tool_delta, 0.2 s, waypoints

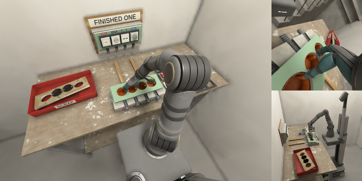R -25 568 411, -4 99 14, -94 1 -34, 69, tips 13 -2 105, 20 80 107, 6 79 105. Base. Camera 642, 0 82 57, 100 0 0

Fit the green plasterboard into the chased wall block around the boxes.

R496502500500500500486t500533499i500488501m499481498
